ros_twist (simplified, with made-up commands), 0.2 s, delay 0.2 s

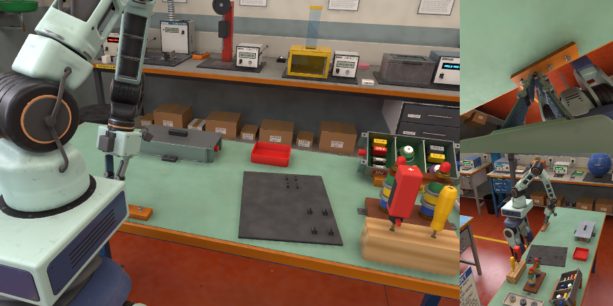R 273 57 44, -31 8 -95, -26 -96 0, 9. Base. Camera -371 -411 555, 87 21 -45, 25 -97 3

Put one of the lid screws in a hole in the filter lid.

twist: {linear: {x: 0.051, y: 0.013, z: 0.148}, angular: {x: -0.10, y: -0.05, z: -0.32}}
gripper: {position: 0.000}
cmd_vel: {linear: {x: 0.000, y: 0.000}, angular: {z: 0.00}}
